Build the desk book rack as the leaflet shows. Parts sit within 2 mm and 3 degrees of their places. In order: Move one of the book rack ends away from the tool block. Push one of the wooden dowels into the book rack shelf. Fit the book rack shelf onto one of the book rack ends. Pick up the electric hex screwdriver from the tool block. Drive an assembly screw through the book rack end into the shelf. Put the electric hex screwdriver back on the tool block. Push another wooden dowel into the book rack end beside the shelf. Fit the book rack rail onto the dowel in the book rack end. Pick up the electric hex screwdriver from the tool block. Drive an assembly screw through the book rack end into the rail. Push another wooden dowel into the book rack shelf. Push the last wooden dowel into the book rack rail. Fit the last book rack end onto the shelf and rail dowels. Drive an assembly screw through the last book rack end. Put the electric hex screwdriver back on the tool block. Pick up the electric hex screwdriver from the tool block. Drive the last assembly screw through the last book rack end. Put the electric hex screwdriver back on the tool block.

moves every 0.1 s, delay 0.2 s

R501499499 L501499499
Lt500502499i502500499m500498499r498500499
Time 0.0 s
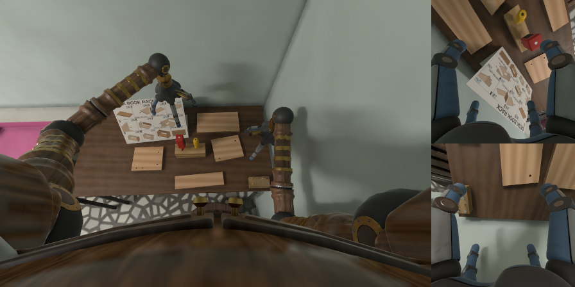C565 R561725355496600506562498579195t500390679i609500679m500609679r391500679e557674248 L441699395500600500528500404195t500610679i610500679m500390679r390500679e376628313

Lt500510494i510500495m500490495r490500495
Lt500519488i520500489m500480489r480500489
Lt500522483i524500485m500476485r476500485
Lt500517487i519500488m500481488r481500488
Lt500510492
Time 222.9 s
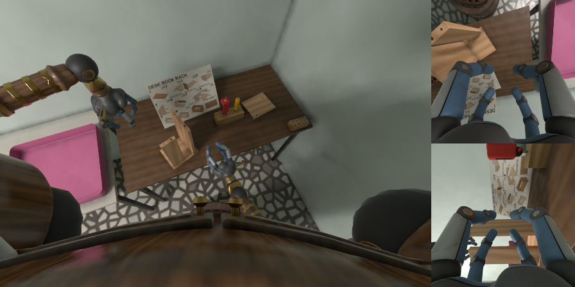C565 R494728348456500590435569468050t500465679i534500679m500535679r466500679e572669211 L395672360500600500439500421065t500543679i542500678m500457679r458500678e336584285

B536463427
B534465430
R500499498 B532468436
B529471443
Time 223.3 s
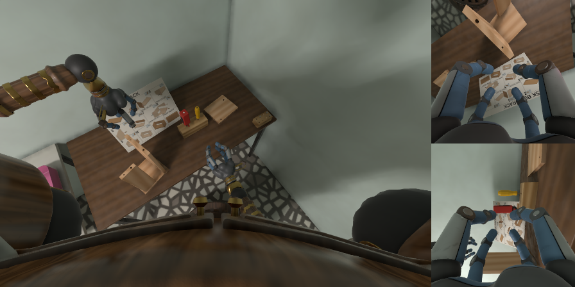C565 R494728347455500590436569468050t500465679i534500679m500535679r466500679e571669210 L395672359500600500439500421066t500543679i542500678m500457679r458500678e335584284

B524476452
B519482462
B514487473
B508493485
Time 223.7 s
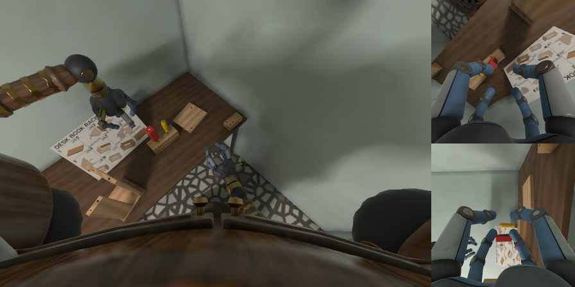C565 R493728347455500589435569468050t500465679i534500679m500535679r466500679e569669210 L394672358500600500439500421066t500543679i542500678m500457679r458500678e332584279

hold
hold
hold
hold
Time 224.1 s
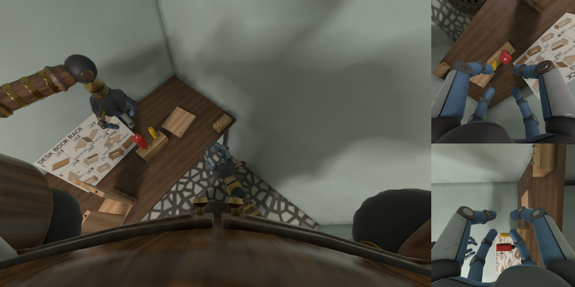C565 R493728347455500589436569468050t500465679i534500679m500535679r466500679e569669210 L394672358500600500439500421066t500543679i542500678m500457679r458500678e331584277

hold
L504499501
hold
hold
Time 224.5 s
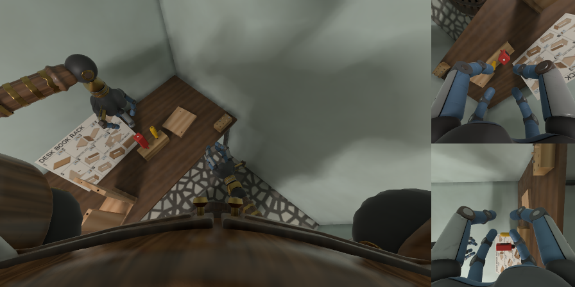C565 R494728348456500590435569468050t500465679i534500679m500535679r466500679e570669212 L395672360500600500439500421066t500543679i542500678m500457679r458500678e332584279

hold
hold
L501505499
L501513499
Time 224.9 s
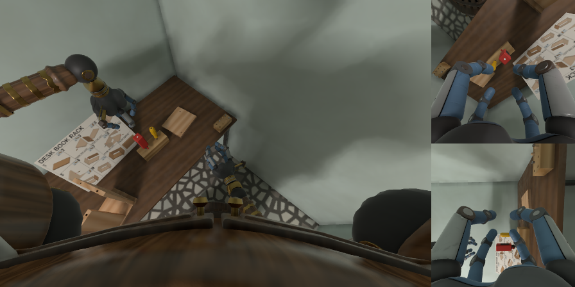C565 R493728348456500590436569468050t500465679i534500679m500535679r466500679e569669211 L394672359500600500439500421066t500543679i542500678m500457679r458500678e332584278

L501523499
L500532498501500500500
L499539498
L499542498e506520501
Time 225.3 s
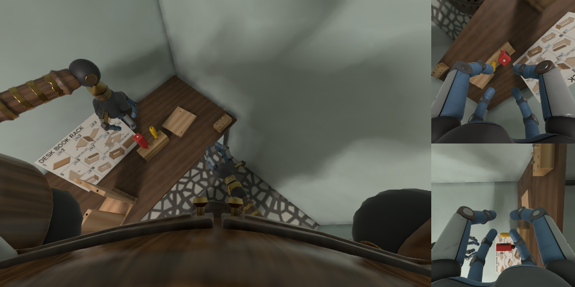C565 R493728348456500590435569468050t500465679i534500679m500535679r466500679e569669211 L394680359500600500439500421066t500543679i542500678m500457679r458500678e333590278

L499540498500500501500
L499534498
L500525499
L500516499
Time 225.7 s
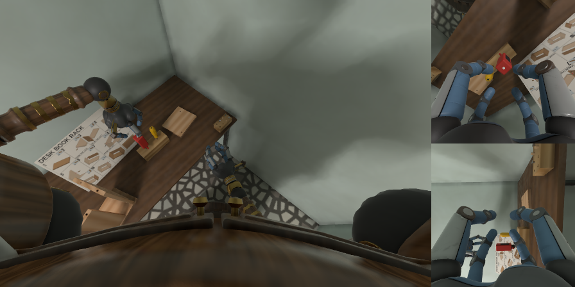C565 R493728348456500590436569468050t500465679i534500679m500535679r466500679e570669211 L393698359500600500439500421066t500543679i542500678m500457679r458500679e336599278

L500507498500500500500
hold
hold
hold
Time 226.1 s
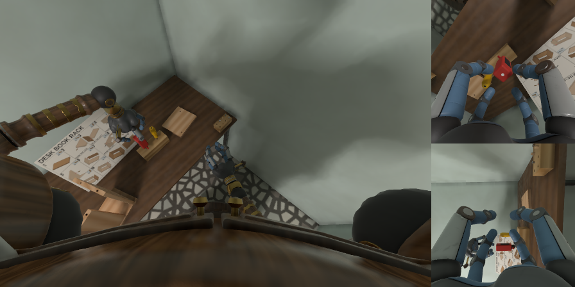C565 R493728348456500590436569468050t500465679i534500679m500535679r466500679e570669211 L393705359500600500439500421066t500543679i542500678m500457679r458500678e337601278

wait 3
L501505499
L502513499
L502522499
L501528500
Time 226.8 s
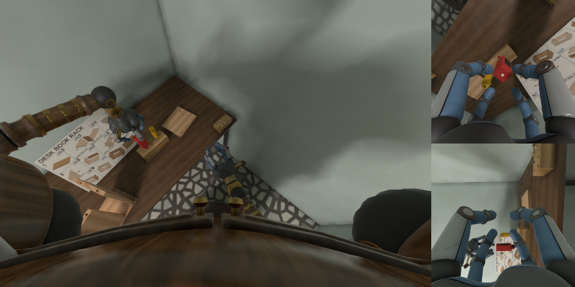C565 R493728348456500590435569468050t500465679i534500679m500535679r466500679e569669211 L393707359500600500439500421066t500543679i542500678m500457679r458500678e337603278

L501531499
L501530499e508514503
L501523499e506510503
L501515499e505507502
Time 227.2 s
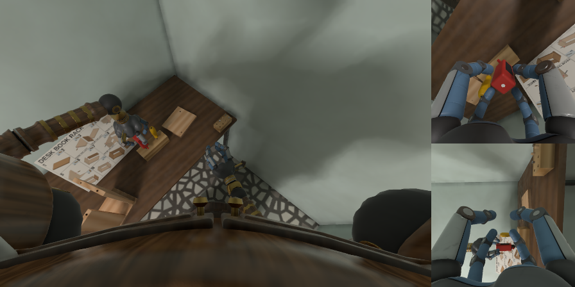C565 R493728348456500590436569468050t500465679i534500679m500535679r466500679e570669211 L393722359500600500439500421066t500543679i542500678m500457679r458500679e341610279

L501507499
hold
hold
Lt500497500i498500500m500503500r502500500
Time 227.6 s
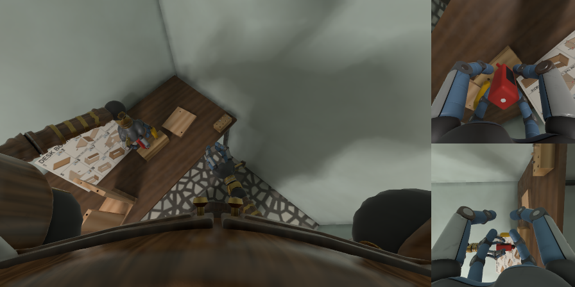C565 R493728348456500590435569468050t500465679i534500679m500535679r466500679e569669212 L393727359500600500439500421066t500543679i542500678m500457679r458500678e342612279

Lt500495500i496500500m500505500r504500500
Lt500495500m500505500
Lt500495500i496500500m500505500r504500500
Lt500495500i496500500m500505500r504500500
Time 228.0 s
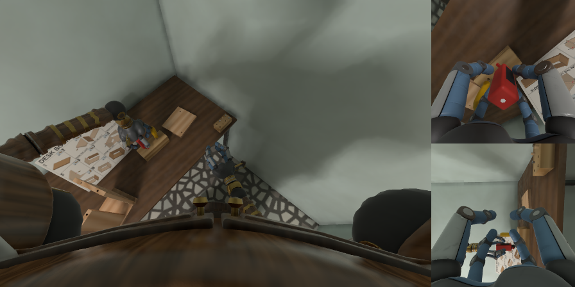C565 R493728348456500590435569468050t500465679i534500679m500535679r466500679e569669212 L393727359500600500439500421058t500539679i540500678m500461679r460500679e342612279

Lt500495500i496500500m500505500r504500500
Lt500495500i496500500m500505500r504500500
Lt500495500i496500500m500505500r504500500
Lt500495500i496500500m500505500r504500500
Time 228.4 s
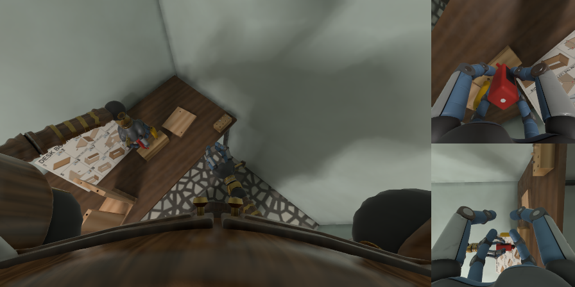C565 R493728348456500590435569468050t500465679i534500679m500535679r466500679e569669212 L393726359500600500439500421046t500533679i535500678m500466679r465500679e342612279

Lt500500499i496500500m500505500r504500500
Li496500500m500501499r504500500
Li496500500m500500499r505500500
Li496500500r500499500
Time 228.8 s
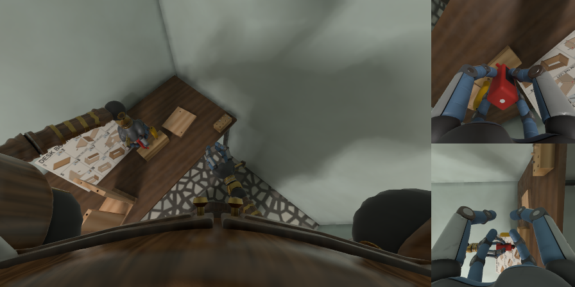C565 R493728348456500590435569468050t500465679i534500679m500535679r466500679e569669212 L393726359500600500439500421040t500530679i531500679m500471680r469500679e342612279

Li499500499m500502499r502499499
Lt500487494i481500490m500520490r520500490
Lt500474486i464500477m500538477r538500477
Lt500467479i454500465m500547465r548500464
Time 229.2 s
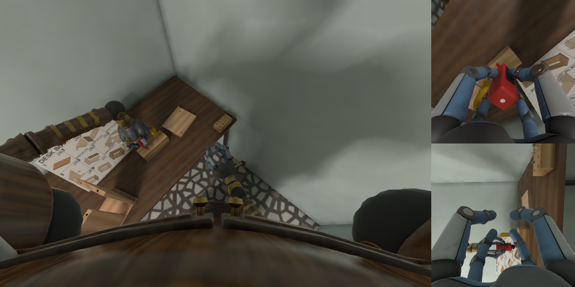C565 R493728348456500590435569468050t500465679i534500679m500535679r466500679e569669212 L393727359500600500439500421037t500529678i528500678m500472678r471500679e342612279

Lm500545466
hold
Lr546500466
hold
hold
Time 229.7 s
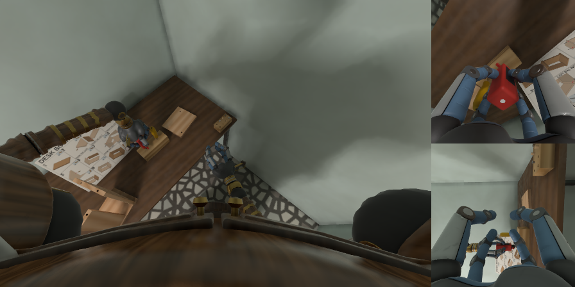C565 R493728348456500590436569468050t500465679i534500679m500535679r466500679e570669211 L393727359500600500439500421034t500528677i527500677m501473677r472500678e342612279

hold
hold
L502497499
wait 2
R500501502499501504500 L501489499
R499504505497503508500 L501480499
R498507509495504514500 L501473499
R498509512494505519500 L501469499
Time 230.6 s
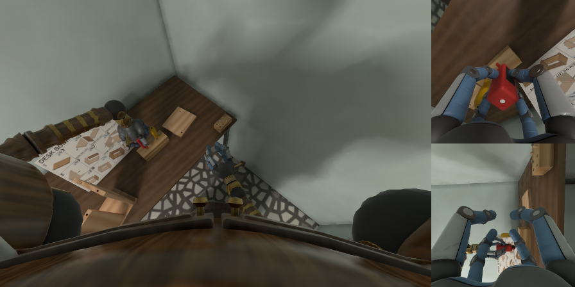C565 R493729349457500590431565468050t500465679i534500679m500535679r466500679e568669213 L393723359500600500439500421034t500528677i527500677m501473677r472500678e341610279

R498511512493504522500 L501467499
R500511511493503524500 L503468498
R501510510493501525500 L509469494500502501500e494483504
R503510508492500525500 L518470490499504503500
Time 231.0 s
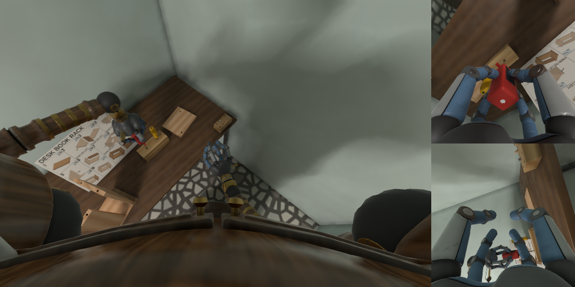C565 R492734355464496593412535467050t500465679i534500679m500535679r466500679e564672222 L394709359500600500439500421034t500528677i527500677m501473677r472500678e338604278

R504509507492500525500 L532473490499505505500
R505509506492500525500 L545477494499505505500
R506509506492499525500 L550483502499504505500
R506508506493498525500 L551488511498503504500e525504549
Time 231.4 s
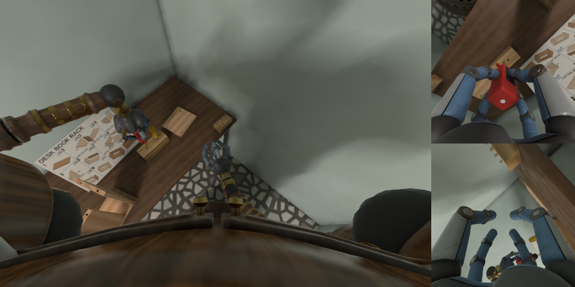C565 R494739359466493594407489465050t500465679i534500679m500535679r466500679e563673230 L409697356493600500433495426034t500528677i527500677m501473677r472500678e339599286

R506508505493497525500 L550492518e530505550
R506508504492497525500 L548495522499500502500
R507507502492497525500 L547496524
R508506502492497525500 L546498526500499500500i455499467m498545467
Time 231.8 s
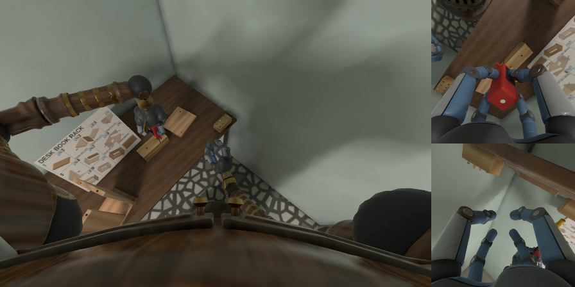C565 R496742361466490593418455465050t500465679i534500679m500535679r466500679e561674235 L427694363489599498432491427034t500528677i527500677m501473677r472500678e352602307

R508506502492496524500 L545500527501498500500
R509506501492496524500 L545502528501498500500e540506535
R510505501491496525500 L544503529501498499500e541504533
R510505501491495524500 L543503529501498499500e541505529
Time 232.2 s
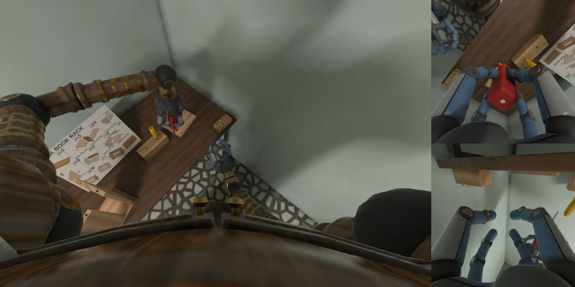C565 R499745362464489593443424469050t500465679i534500679m500535679r466500679e561674239 L447695376488599497434490425034t500528677i526500677m500473677r472500678e369606324

R510504500491495524500 L543504529501497499500e542506526
R511503499491496524500 L543505529502497498500e543505524
R511503499491496524500 L543506529502498497500e543504521
R511502499490495524500 L543507528502499497500e544504519
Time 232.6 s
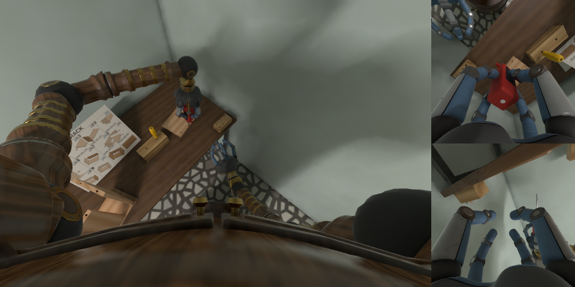C565 R503747362462488592483404480050t500465679i534500679m500535679r466500679e561674240 L469698391490599496437491422034t500528677i526500677m500473677r472500678e387608336

R512501498490495524500 L543507527502499497500e545503517
R513500497489495523500 L544507527503498497500e546503515
R514499496489495523500 L544508526503499496500e546503512
R515497495488495523500 L542510523503500496500e544503509
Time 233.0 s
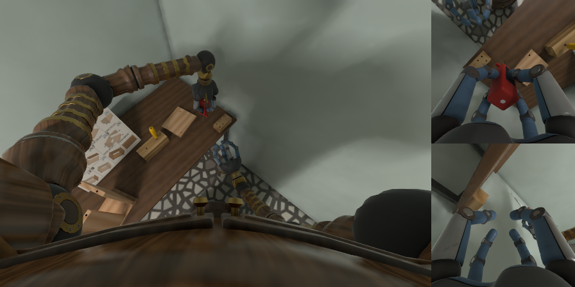C565 R508748362460489591515401494050t500465679i534500679m500535679r466500679e563674239 L486702402494600497439494421034t500528677i526500677m500473677r472500678e408610343

R516495494487495522500 L534511517503500496500e537503506
R516492493487496521500 L525512511502500497500
R517488491486497520500e528495481 L513512506502500498500
R517486490486498517500e532493479 L504512502
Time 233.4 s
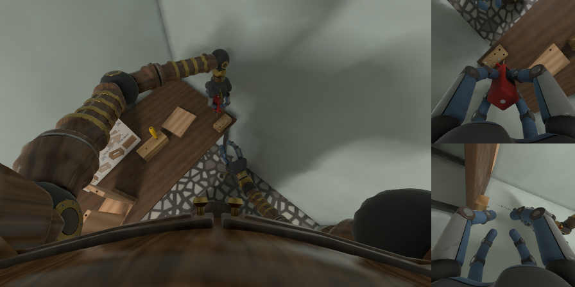C565 R514747359457492590548413516050t500465679i534500679m500535679r466500679e570673233 L501708410499600499439498421034t500528677i526500677m500473677r472500678e424611346

R514487491489499512500 L499507501
R509489492492500507500
R504493495496500503500
R501497498
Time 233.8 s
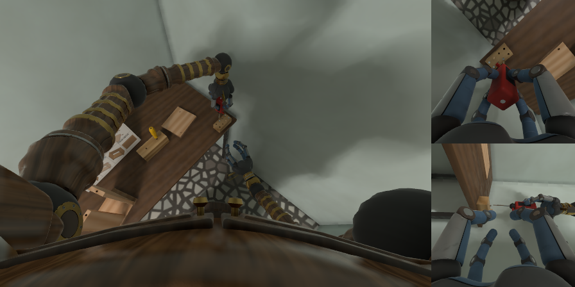C565 R521742356456500590563429531050t500465679i534500679m500535679r466500679e582669224 L503712411499600500439499421034t500528677i526500677m500473677r472500678e427613346

hold
Lm500545467r547500465
hold
hold
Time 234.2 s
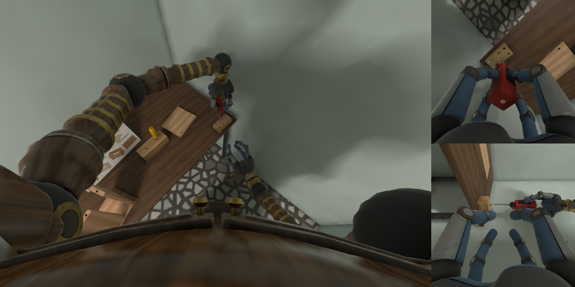C565 R521741356456501590563429532050t500465679i534500679m500535679r466500679e583669223 L503712411500600500439500421034t500528677i526500677m500473677r472500678e426613345

hold
L499498498
R498499499 L498499498
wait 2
R500500499
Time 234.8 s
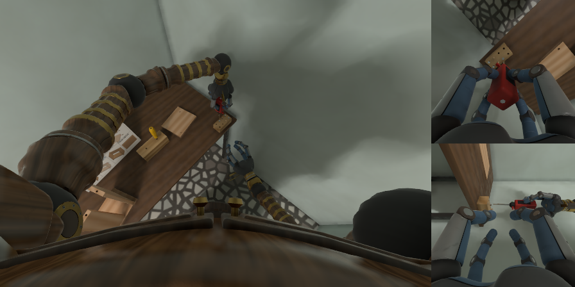C565 R521741356456501590563429532050t500465679i534500679m500535679r466500679e583669223 L502712411500600500439500421034t500528677i527500677m500473677r472500678e426613345

hold
hold
L499501498500500498500
L500504498500500497500
R499499499 L499504498
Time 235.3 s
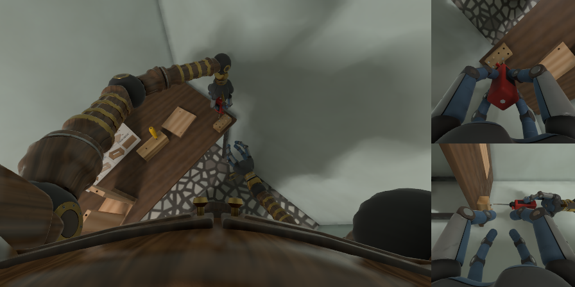C565 R521741356456501590563429532050t500465679i534500679m500535679r466500679e583669223 L502712411500600500439500421034t500528677i527500677m500473677r472500678e425613345

L499502499
L499502499
L500502499
hold
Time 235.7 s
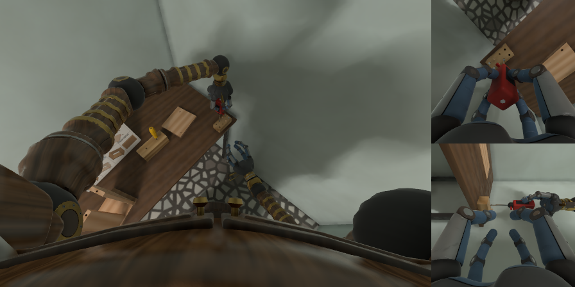C565 R521741356456501590563429532050t500465679i534500679m500535679r466500679e583669223 L503714411502600500439501421034t500528677i526500677m500473677r472500678e425615344

hold
hold
hold
hold
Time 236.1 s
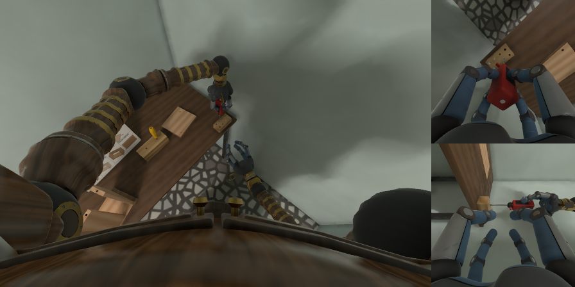C565 R521741356456501590563429532050t500465679i534500679m500535679r466500679e583669223 L503715411502600500439501421034t500527677i527500677m500473677r472500678e426615345

hold
hold
hold
hold
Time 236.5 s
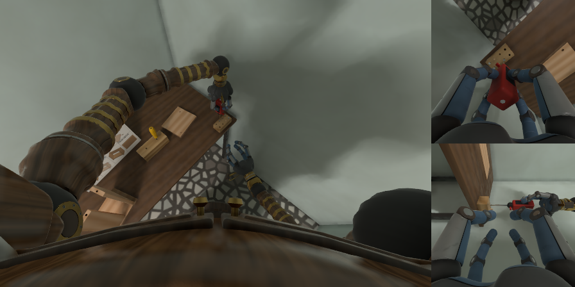C565 R521741356456501590563429532050t500465679i534500679m500535679r466500679e583669223 L503715411502600500439501421034t500527677i527500677m500473677r472500678e426615345

hold
hold
hold
hold
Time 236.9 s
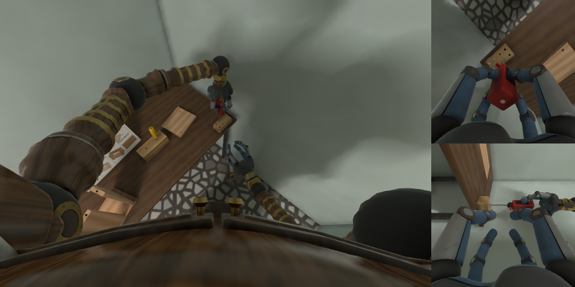C565 R521741356456501590563429532050t500465679i534500679m500535679r466500679e583669223 L503715411502600500439501421034t500527677i527500677m500473677r472500678e426615345

hold
hold
hold
hold
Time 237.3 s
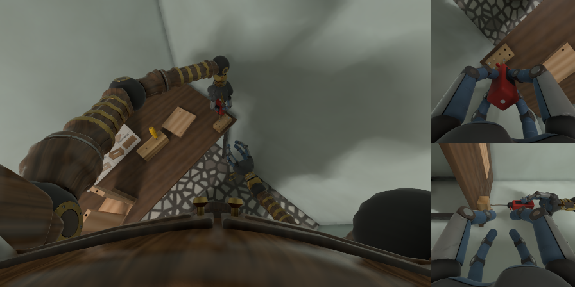C565 R521741356456501590563429532050t500465679i534500679m500535679r466500679e583669223 L503715411502600500439501421034t500527677i527500677m500473677r472500678e426615345

L499496498
L499491498
L499486499
L500482500
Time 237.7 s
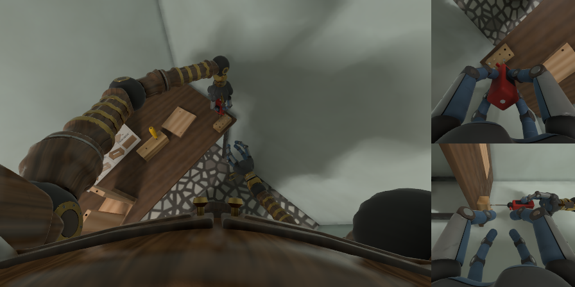C565 R521741356456501590563429532050t500465679i534500679m500535679r466500679e583669223 L502715410502600500439501421034t500527677i527500677m500473677r472500678e425615344

L499476499e496489506
L499470498e494486507
L500467497e493487505
L501466493499500499500e492488504
